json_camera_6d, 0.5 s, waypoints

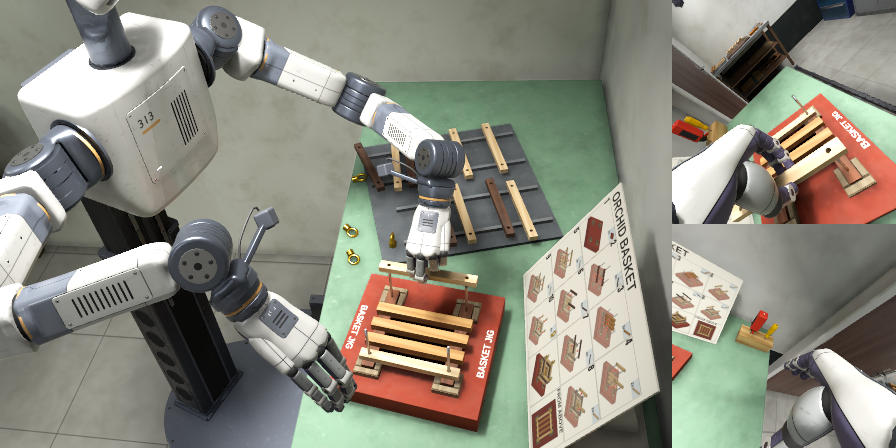R -35 191 913, 12 70 70, 86 28 -43, 96, tips 15 -12 123, 21 106 124, 4 106 125, -13 107 122, -28 104 102. L 166 88 1352, 12 71 70, 32 -69 65, 14, tips 15 -32 124, 23 -61 125, 6 -61 125, -10 -42 56, -22 -42 51. Base. Camera 1198, -12 -70 -70
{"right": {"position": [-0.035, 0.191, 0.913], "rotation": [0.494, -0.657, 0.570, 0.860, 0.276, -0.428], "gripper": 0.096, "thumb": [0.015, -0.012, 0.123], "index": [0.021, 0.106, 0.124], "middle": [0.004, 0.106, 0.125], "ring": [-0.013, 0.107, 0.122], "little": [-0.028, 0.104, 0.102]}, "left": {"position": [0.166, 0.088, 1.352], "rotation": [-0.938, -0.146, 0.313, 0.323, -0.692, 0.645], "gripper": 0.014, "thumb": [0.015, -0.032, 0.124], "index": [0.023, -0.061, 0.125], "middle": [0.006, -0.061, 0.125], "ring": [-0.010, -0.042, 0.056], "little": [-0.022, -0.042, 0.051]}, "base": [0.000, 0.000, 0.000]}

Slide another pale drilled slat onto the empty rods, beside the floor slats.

{"right": {"position": [-0.035, 0.191, 0.913], "rotation": [0.494, -0.657, 0.570, 0.860, 0.276, -0.429], "gripper": 0.096, "thumb": [0.015, -0.012, 0.123], "index": [0.021, 0.106, 0.124], "middle": [0.004, 0.106, 0.125], "ring": [-0.013, 0.107, 0.122], "little": [-0.028, 0.104, 0.102]}, "left": {"position": [0.170, 0.107, 1.371], "rotation": [-0.938, -0.145, 0.314, 0.323, -0.692, 0.645], "gripper": 0.000, "thumb": [0.016, -0.051, 0.118], "index": [0.022, -0.051, 0.122], "middle": [0.005, -0.051, 0.121], "ring": [-0.010, -0.043, 0.055], "little": [-0.022, -0.042, 0.051]}, "base": [0.000, 0.000, 0.000]}
